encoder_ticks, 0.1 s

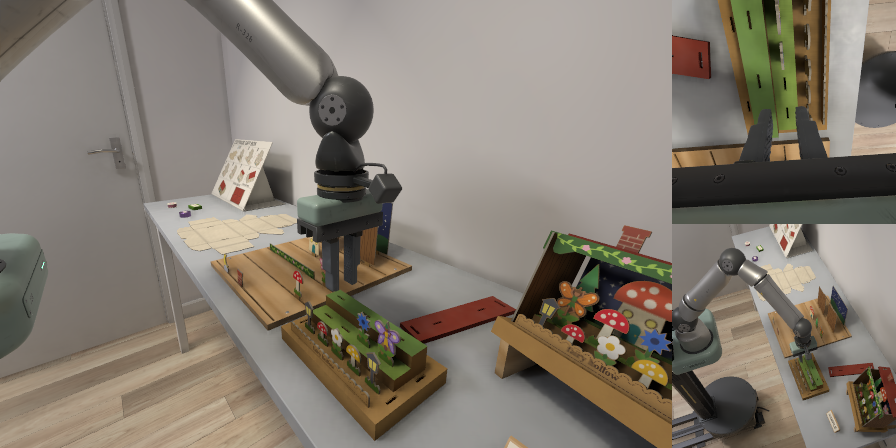R joints 7 42 -34 100 31 47 36, 497 -274 108, 0 0 -100, -100 0 0, 22. Torso joints 554. Base. Camera 251 -586 315, 58 76 -30, 80 -61 -1
2123,2530,1666,3183,2397,2587,2452,22,554,0,0,2048

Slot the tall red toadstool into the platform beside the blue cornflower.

2055,2508,1664,3234,2399,2560,2499,22,554,0,0,2048
